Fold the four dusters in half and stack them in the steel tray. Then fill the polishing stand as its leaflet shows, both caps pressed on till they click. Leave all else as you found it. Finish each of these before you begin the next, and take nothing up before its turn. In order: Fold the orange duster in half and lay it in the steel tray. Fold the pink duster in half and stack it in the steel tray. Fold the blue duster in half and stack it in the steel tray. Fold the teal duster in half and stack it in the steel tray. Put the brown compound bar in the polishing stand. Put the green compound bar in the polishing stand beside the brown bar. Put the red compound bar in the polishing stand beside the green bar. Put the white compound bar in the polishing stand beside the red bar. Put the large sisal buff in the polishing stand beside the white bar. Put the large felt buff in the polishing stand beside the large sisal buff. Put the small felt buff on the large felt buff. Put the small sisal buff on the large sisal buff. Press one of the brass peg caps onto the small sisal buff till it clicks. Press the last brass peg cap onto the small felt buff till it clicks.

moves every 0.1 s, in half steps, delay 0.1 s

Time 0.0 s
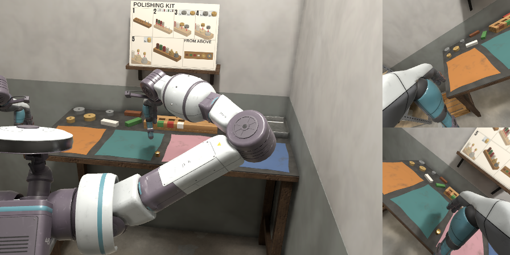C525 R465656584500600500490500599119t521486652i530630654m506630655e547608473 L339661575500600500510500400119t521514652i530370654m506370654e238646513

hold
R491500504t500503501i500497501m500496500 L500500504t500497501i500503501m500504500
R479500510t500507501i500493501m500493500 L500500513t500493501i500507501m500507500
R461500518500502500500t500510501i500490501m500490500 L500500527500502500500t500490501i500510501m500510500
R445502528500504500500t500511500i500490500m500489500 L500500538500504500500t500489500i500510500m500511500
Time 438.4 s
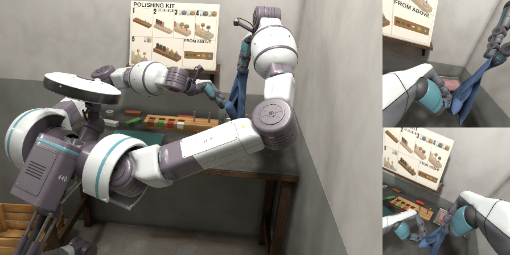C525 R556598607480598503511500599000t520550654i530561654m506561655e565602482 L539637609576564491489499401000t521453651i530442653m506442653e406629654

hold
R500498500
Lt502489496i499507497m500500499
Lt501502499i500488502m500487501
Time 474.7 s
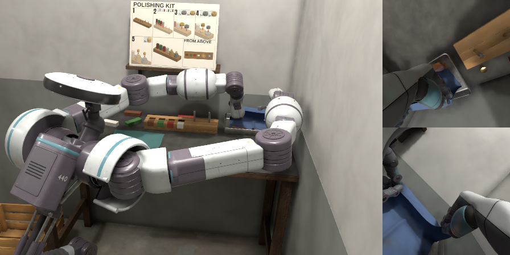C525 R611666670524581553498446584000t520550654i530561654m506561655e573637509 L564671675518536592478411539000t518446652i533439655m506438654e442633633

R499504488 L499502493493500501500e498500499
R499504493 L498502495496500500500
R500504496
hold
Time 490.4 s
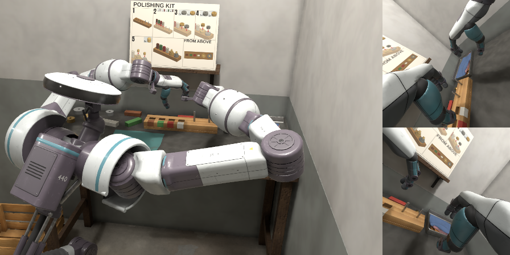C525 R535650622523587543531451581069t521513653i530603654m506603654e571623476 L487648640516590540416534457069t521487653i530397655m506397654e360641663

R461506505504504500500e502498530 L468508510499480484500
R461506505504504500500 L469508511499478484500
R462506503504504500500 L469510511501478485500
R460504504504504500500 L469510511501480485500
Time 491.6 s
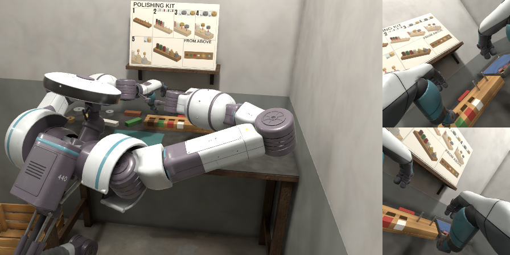C525 R512653625527582550539443572069t521513653i530603654m506603654e570616497 L469653648527583549458556429069t521487653i530397655m506397654e348651662

hold
L500500500
hold
B499500501
B493497505
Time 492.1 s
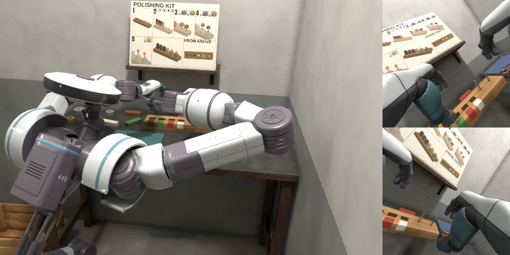C525 R511653625527582550540443572069t521513653i530603654m506603654e570615499 L468653648527582550460557428069t521487653i530397655m506397654e348651662

B481491513
B468485522
B457480530
B450476536
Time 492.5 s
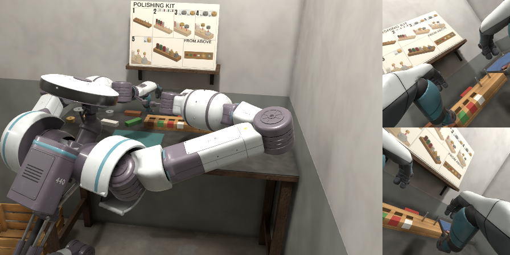C525 R505654622525582551537443574069t521513653i530603654m506603654e568615497 L462654644525583551463556426069t521487653i530397655m506397654e341651652

B446474539
B447474538
B451476535
B458480530
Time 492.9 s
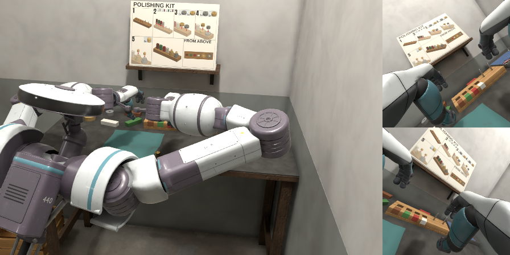C525 R487653608520582554528443577069t521513653i530603654m506603654e564615492 L442653624519582554471557423069t521487653i530397655m506397654e321651620

B468485523
B481491514
hold
hold
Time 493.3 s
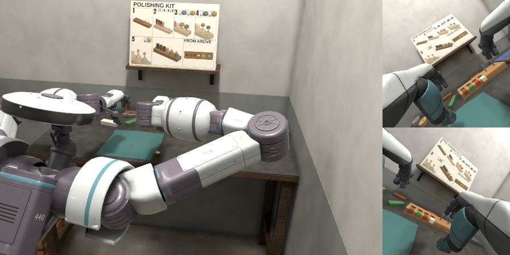C525 R477652597516582555523442579069t521513653i530603654m506603654e562615488 L431652611516582555477557421069t521487653i530397655m506397654e310651599

B500500500
B498499502
B496499503
B495498503
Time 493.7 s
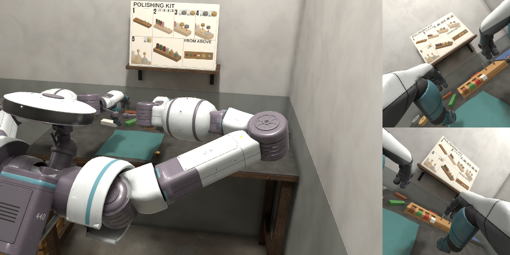C525 R477653599515582555523443579069t521513653i530603654m506603654e562615488 L431653612515582555477557421069t521487653i530397655m506397654e310651598

B495498503
B494497504
B494497504
B493497505
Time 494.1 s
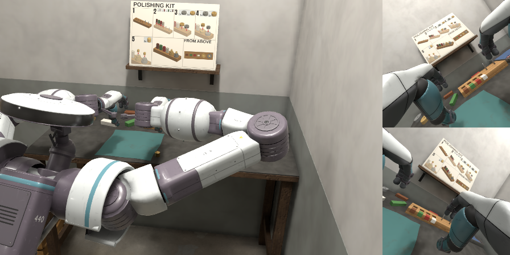C525 R476653597515582555522443579069t521513653i530603654m506603654e562615487 L429653610515582555478557421069t521487653i530397655m506397654e309651595

B492497505
B492496506
B492496506
B491496506
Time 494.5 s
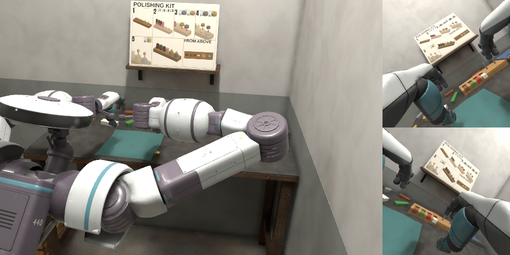C525 R473653594514582555521443579069t521513653i530603654m506603654e562615487 L427653606514582555479557420069t521487653i530397655m506397654e307651590

B491496506
B491496507
B490496507
B490496507
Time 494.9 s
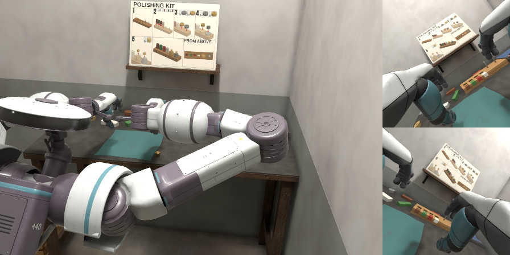C525 R471653592513582556519443580069t521513653i530603654m506603654e561615486 L424653603513582556481557420069t521487653i530397655m506397654e304651584

B490495507
B490495507
B490496507
B490496507
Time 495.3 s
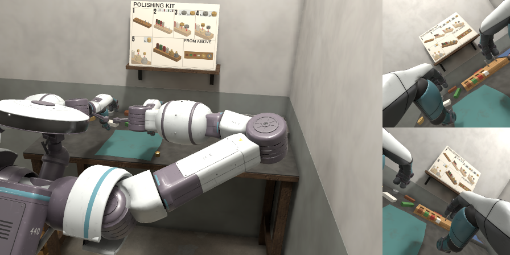C525 R468653589512582556517443580069t521513653i530603654m506603654e561615484 L421653599512582556482557420069t521487653i530397655m506397654e302651578

B491496507
B491496506
B492496506
B492496506
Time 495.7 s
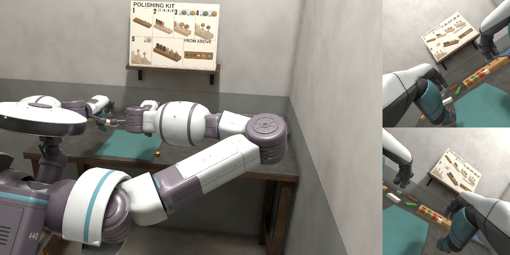C525 R466653586511582556516443580069t521513653i530603654m506603654e560615483 L418653595510582556484557419069t521487653i530397655m506397654e299651571

B492496506
B493497505
B494497504
B494498504
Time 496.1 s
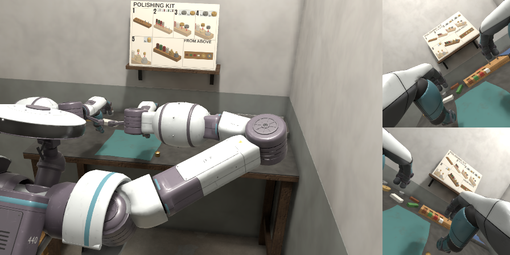C525 R464653583510582556514443581069t521513653i530603654m506603654e560615483 L416653591509582556485557419069t521487653i530397655m506397654e298651566

B495498504
R500500500 B496498503
B496498502
hold
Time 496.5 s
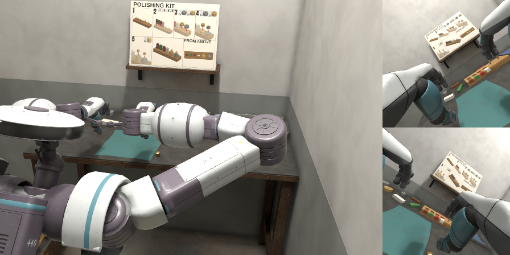C525 R462653582509582557513443581069t521513653i530603654m506603654e560615482 L414653589509582556486557419069t521487653i530397655m506397654e296651563

B498499501
hold
hold
hold
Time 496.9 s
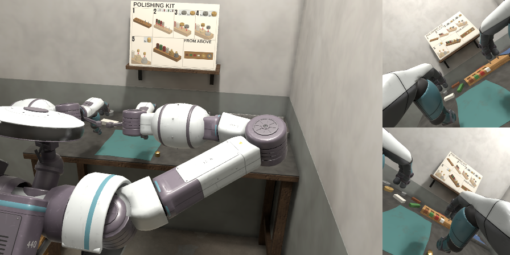C525 R462653581509582557513443581069t521513653i530603654m506603654e560615481 L414653588509582556486557419069t521487653i530397655m506397654e296651561

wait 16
R500502500 L500502500
Re500496500 Le497498496
Re499490502 Le496492494
R500500500e499486502 L500500500e496488491
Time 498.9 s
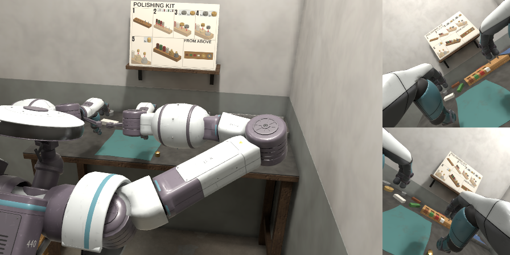C525 R462653581509582557513443581069t521513653i530603654m506603654e560615481 L414653589509582556486557419069t521487653i530397655m506397654e296651561

R500504500e499484502 L500504500e494488490
Re497480501 Le493484487
Re496478503 Le491480486
Re496476503 Le490480484
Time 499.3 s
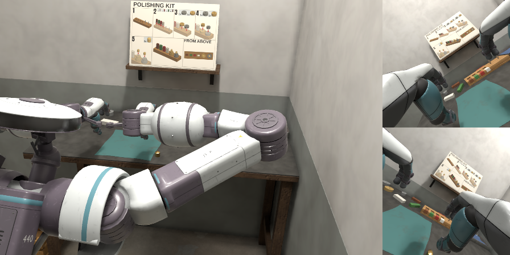C525 R462653581509582557513443581069t521513653i530603654m506603654e559611482 L414653589509582556486557419069t521487653i530397655m506397654e295648559

Re496474503 Le490478484
Re496474503 Le490478484
Re496474503 Le492478485
Re496474503 Le492476485
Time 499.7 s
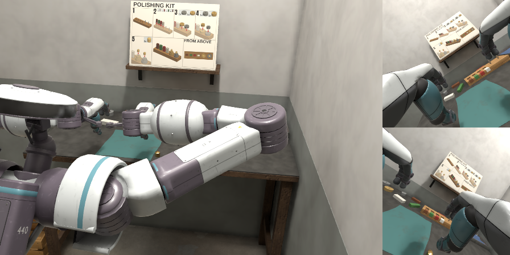C525 R462653581509582557513443581069t521513653i530603654m506603654e559605482 L414653588509582556486557419069t521487653i530397655m506397654e293643556

R500500500e496476503 Le494478486
Re496478503 Le495480488
R500500500e496482503 L500500500e496482491
Re496486503 L500498500e496486491
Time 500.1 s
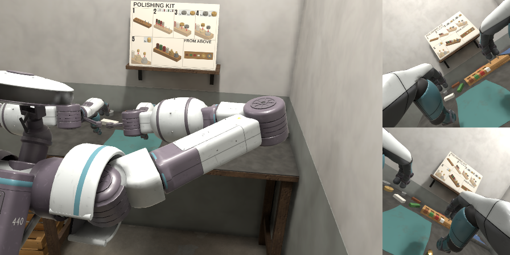C525 R462653581509582557513443581069t521513653i530603654m506603654e558600483 L414653588509582556486557419069t521487653i530397655m506397654e292638553

Le496490494
R500498500
hold
hold
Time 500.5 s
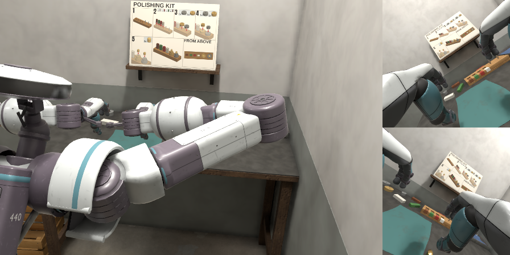C525 R462653581509582556513443581069t521513653i530603654m506603654e558598483 L414653588509582556486557419069t521487653i530397655m506397654e291636552

hold
hold
R497504501t500498500i500502500m500502500 L497504501t500503500i500497500m500497500
R495512502t500495500i500506500m500506500 L496510500t500506500i500494500m500494500
R493520501t500493500i500507500m500507500 L493520501t500507500i500493500m500493500
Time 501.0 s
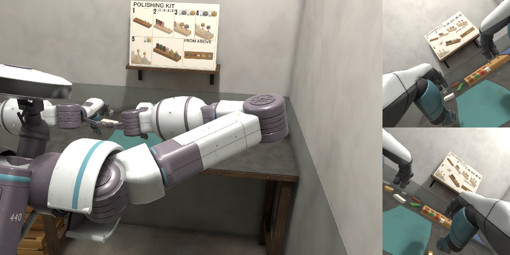C525 R462654581509582556513443581071t521512653i530604654m506604654e557598483 L414654588509582556486557419072t521488653i530396655m506396654e291636551

R490524502503498499500 L491526500503498499500
R487528503m500503500 L491532500e491512491
R487534503502498501500 L490534502502498501500
R487536503 L488536501502498501500
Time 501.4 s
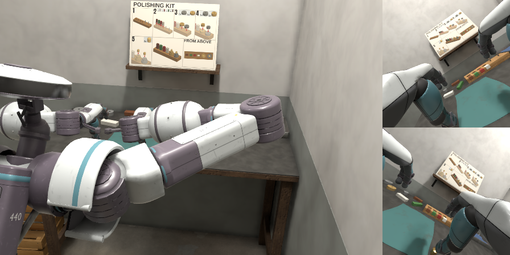C525 R459659581508581558512442580083t521506654i530610654m506610654e556600487 L412659588508581557487558420084t521494653i530390655m506390654e289639550

R488538501500498500500 L488538501501498498500
R490536502503498499500 L491536500501498498500
R490536502503498499500 L493536501503498499500e496516494
R493538501 L496538500e498516495
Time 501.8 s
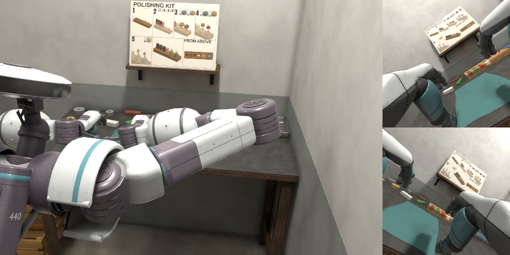C525 R457668582508581559511441580084t521506654i530610654m506610654e554604491 L410667589508581558489559420084t521494653i530390655m506390654e287644548

R495538502502498501500 L496536500502498501500e498518495
R496536500 L496538500502498501500e500520496
R497536501503498499500 L497536501503498499500e500520496
R497538501 L498538499e500520496
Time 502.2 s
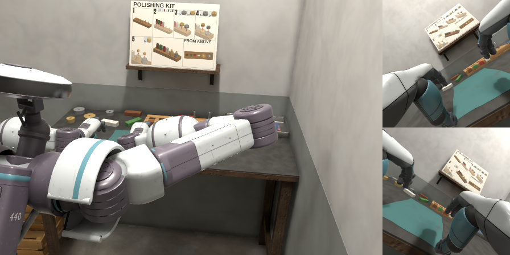C525 R456676582507580560510440579084t521506654i530610654m506610654e553609494 L409676589507580560490560421084t521494653i530390655m506390654e287648547

R500536500500498500500 L500536500e503518495
R500538500500498500500 L500538500e501520494
R500536500 L500538500e501520494
R500538500502500501500 L500538500503500499500e501518494
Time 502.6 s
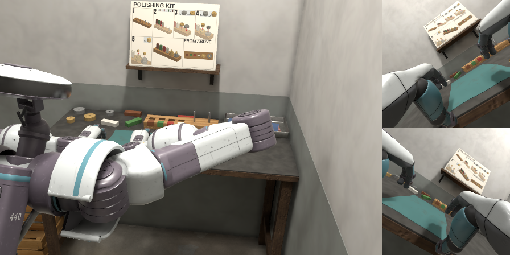C525 R456684582507580560509439579084t521506654i530610654m506610654e553614495 L409684589507580560491561421084t521494653i530390655m506390654e287652545

R500538500 L500536500e503518495
R500534500 L500534500e505516496
R500530500 L500530500
R502520501 L500522500
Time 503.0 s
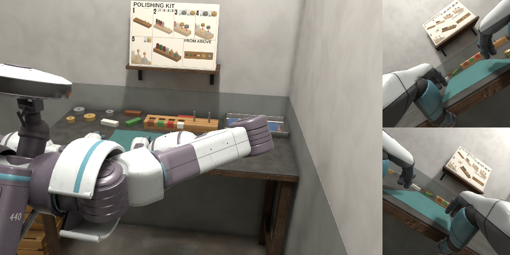C525 R456691582506579561509439579084t521506654i530610654m506610654e552620497 L409691589507579561491562422084t521494653i530390655m506390654e287656544

R500516500501500498500 L498516499
L500506500
R500502500
L500500500
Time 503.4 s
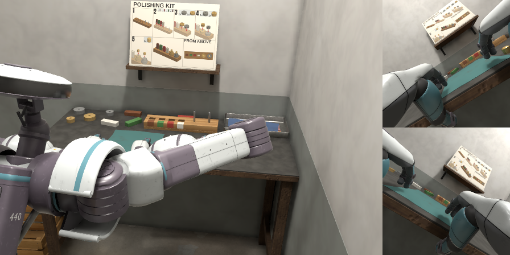C525 R456694582507579561508438578084t521506654i530610654m506610654e551622498 L409694589507579561491562422084t521494653i530390655m506390654e287658544

hold
R500502500
R500508500 L500506500
R500514500 L500512500
R500516500 L500516500
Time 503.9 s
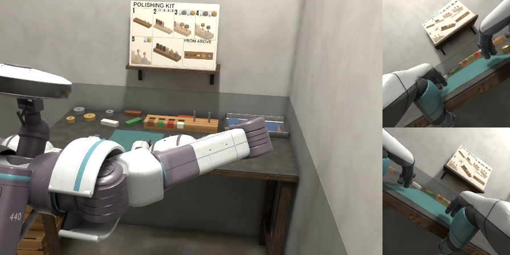C525 R456695582507579561509438578084t521506654i530610654m506610654e551622498 L409695589507579561491562422084t521494653i530390655m506390654e287658543

R500516500 L500516500
R500510500 L500512500
R500504500
R500502500 L500502500
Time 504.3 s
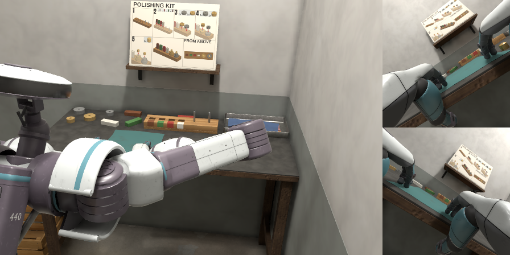C525 R456698582507579561508438578084t521506654i530610654m506610654e551624499 L409698589507579561491562422084t521494653i530390655m506390654e287660543

hold
R500504500 L500504500
hold
R499504502
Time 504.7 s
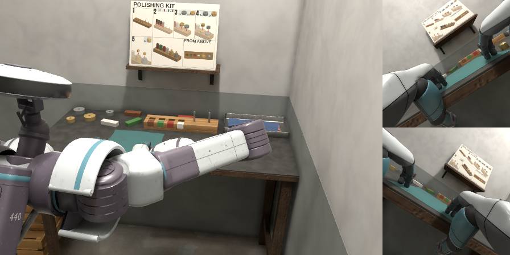C525 R456699582507579561508438578084t521506654i530610654m506611654e551624499 L409698589507579561491562422085t521494653i530389655m506389654e287660543

hold
hold
R500504500 Li500501500
R498502495m500499500 L499502497
R497502492 L497502489m500501501
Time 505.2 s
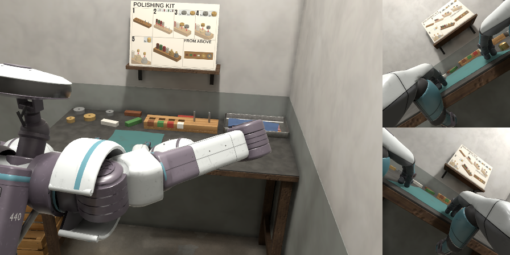C525 R456699582507579562509438578085t521506654i530611654m506611654e551624499 L409698589507579561491562422085t521494653i530389655m506389654e287660543

R497502489 L496502487i500502500
R496502487i500499501 L496502487
R494502486 L496502487i500503500m500503500
R495502488m500497501 L494502486
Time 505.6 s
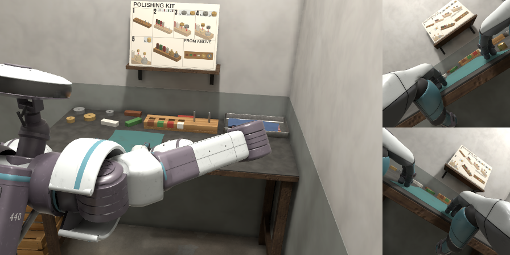C525 R455699580507579561508438578086t521506653i530611654m506612654e551625499 L408698586507579561491562422086t521495653i530389654m506388655e286661542

R495502488i500497500m500497500 L494504486m500503499
R496504487m500497500 L496504487i500503500m500504499
R494504486i500496500m500496500 L497502485
R496502487 L495502484
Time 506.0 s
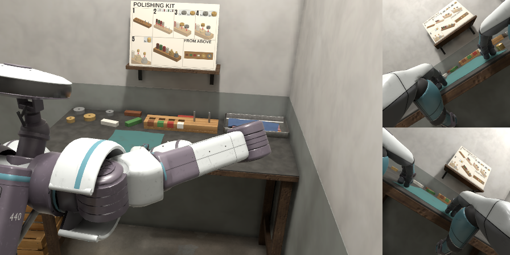C525 R454699577507578562509438578086t521506653i530612655m506612655e551625499 L407698584507578562491562422086t521495653i530389654m506388654e285662541

R496504487m501496500 L494502486m500504500
R496504487i500496500m501496500 L493502487i500503500
R494504486 L496502487i500504500
R494504486m500495500 L496504487
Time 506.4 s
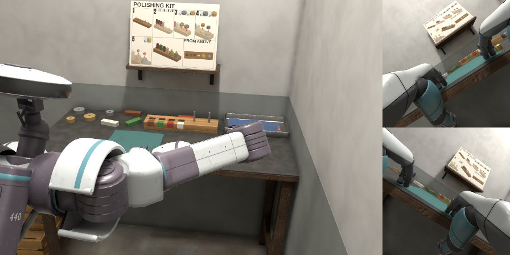C525 R453699575507578562509438578085t521506653i530611655m506611655e551626499 L406698581507578562491562422085t521495653i530389654m506389654e285662540

R495504488m500496499 L494504486i500503501
R495502488m500495499 L494502486
R496502487 L494502486
R496504487 L496502487
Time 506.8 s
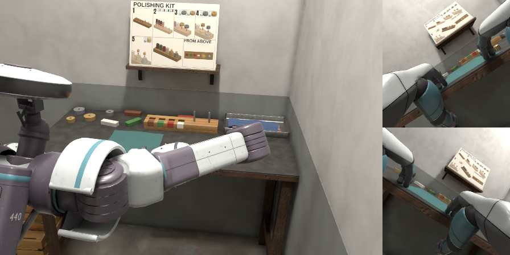C525 R452699572507578562509438578084t521506653i530610655m506611654e550627499 L405698578507578562491562422085t521495653i530389655m506389654e284663539

R497504492
hold
R499502497m500496500 Lm499504500
Li499501500
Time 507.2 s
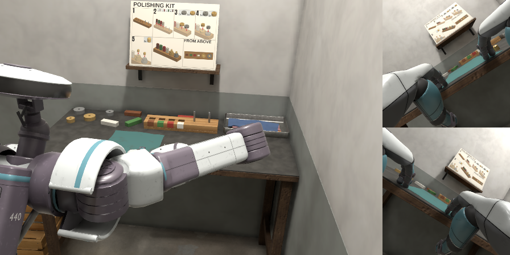C525 R451699571507578562509438578084t521506653i530610655m506610654e550627499 L405698576507578562491562422084t521495653i530391655m506389654e283664539

hold
Lm500504500
L498502499500498500500
R500500500502500501500 L498500499i500500499
R503496499504500500500 L500496500503500499500
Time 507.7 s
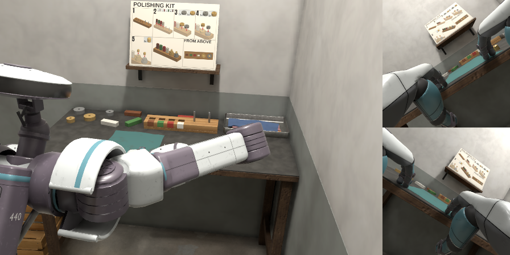C525 R451698570507578562509438578084t521506653i530610655m506610654e550627499 L405698576507578562491562422084t521495653i529391655m505390654e284664539

R503492499507500499500 L502492501507500499500
R504490502509502500500i500501500m499500500 L502490501510498498500i500499500
R502494505512502499500i500502500m500503500 L503494504513498497500m500498500
R503500508514500498500 L503500508514500498500m500497500
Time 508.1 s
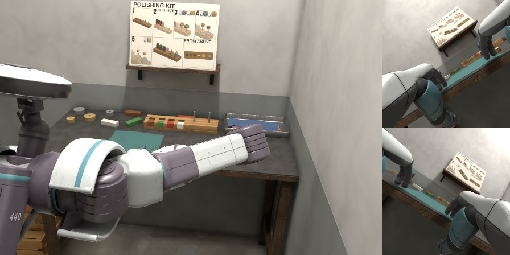C525 R452697571507575566509433574082t521506653i530608655m506607654e550628499 L405696576507575566492567426082t521495653i529391654m505393654e284665539

R504504509514500498500m500503500 L503504513516500499500m500497500
R503506511514500498500i500501500 L503506513516500499500e506504501
R503506513515500497500 L503506515514500498500
R503508513517500498500 L504506518514500498500
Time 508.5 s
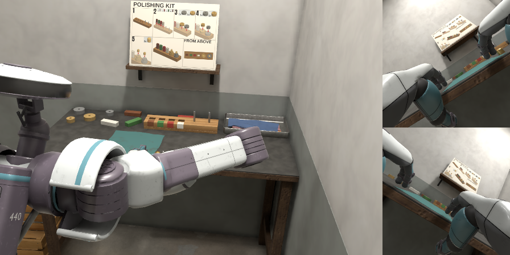C525 R453697573508567574508426567084t521506653i530610655m506610654e549631500 L405696579508566574493575434084t521495653i529390654m505390654e285667539

R502508514514500498500 L503508520514500498500
R503506515514500498500 L504508518514500498500
R504508513513500500500 L504508518513500500500
R504510513512500499500 L506508519512500499500
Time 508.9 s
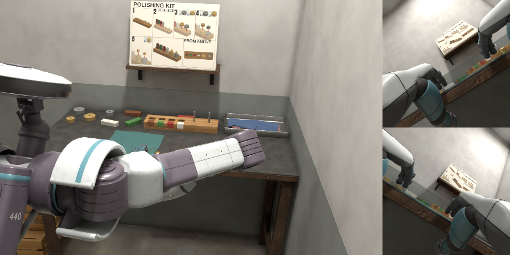C525 R453698577509558581507419558084t521506653i530610655m506611654e548635502 L406698583508558581494581442084t521495653i529390654m505390654e286669538

R505508516512500499500 L504510522512500499500e506502505
R505510516512500499500 L504510522510500498500
R505510516510500498500 L504508522510500498500
R504508513508500497500 L506508519510502498500
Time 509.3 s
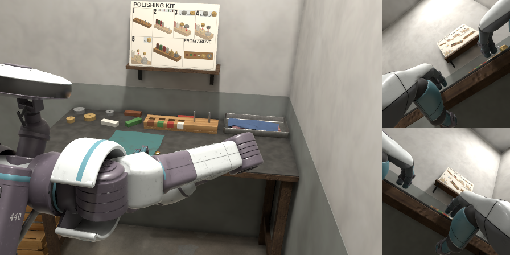C525 R454700580509551585506414551084t521506653i530610655m506611654e546638503 L408699588509551585495586449084t521495653i529390654m505390654e288670539

R503506511507500499500 L504508513507502499500
R503504508 L502506510504500500500
L502502505
hold
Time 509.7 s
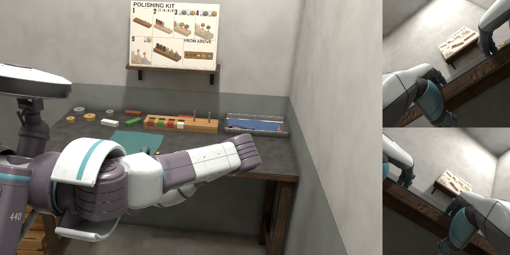C525 R455701582510548587506412547084t521506653i530610655m506611654e545640504 L408700591509547588495588453084t521495653i529390654m505390654e289671539

hold
hold
R500504500 L500502500
R500508500 L500508500
R500512500 L500512500
